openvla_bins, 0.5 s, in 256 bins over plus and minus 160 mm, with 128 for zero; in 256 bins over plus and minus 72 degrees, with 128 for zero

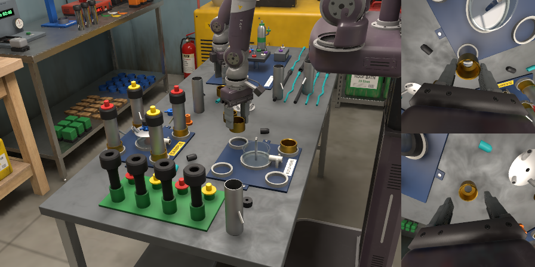R 90 -235 1658, 6 87 48, 33 44 -84, 73. L 118 -38 1269, 5 87 49, -82 32 -47, 51. Base. Camera 681, -6 -87 -48

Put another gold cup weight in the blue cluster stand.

128 128 128 128 128 128 198 130 132 128 128 128 128 125 128 128 128
